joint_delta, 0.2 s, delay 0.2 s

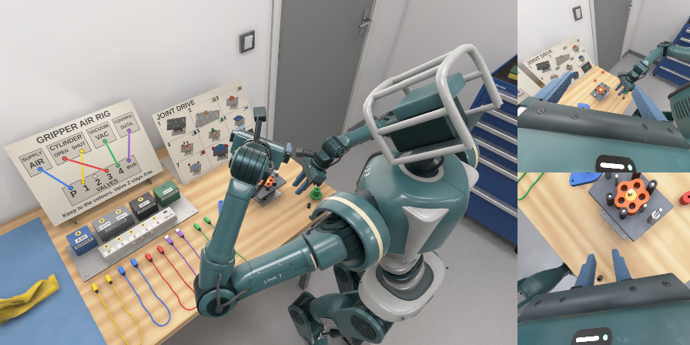R joints 63 33 -82 122 -126 68 27, 381 7 892, 24 44 -86, 88 -48 0, 30. L joints 50 67 17 129 -64 87 -1, 317 238 1285, 57 -70 -43, -81 -54 -21, 110. Torso joints 394. Base. Camera -155 669 1818, 53 -46 -71, -64 -76 2

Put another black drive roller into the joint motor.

R479584455536558394301500 L496498504501499501500500 T501 B500500500
